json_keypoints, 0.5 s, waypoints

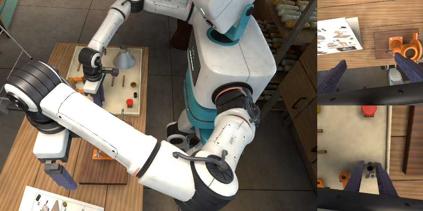R 501 -30 29, 0 0 -100, 17 99 0, 32. L 470 350 311, 0 0 -100, 4 -100 0, 128. Base. Camera 305 577 835, -6 -59 -80, -100 2 6
{"right": {"points": [501.4, -29.8, 148.6, 496.9, -55.0, 28.6, 505.7, -4.0, 28.7]}, "left": {"points": [470.6, 350.1, 430.7, 473.2, 276.5, 310.5, 467.3, 424.4, 310.9]}, "base": [0.0, 0.0, 0.000]}

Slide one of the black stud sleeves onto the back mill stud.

{"right": {"points": [501.6, -30.1, 148.6, 499.8, -39.5, 28.6, 503.1, -19.8, 28.6]}, "left": {"points": [470.7, 350.1, 430.6, 473.2, 276.5, 310.4, 467.4, 424.4, 310.8]}}
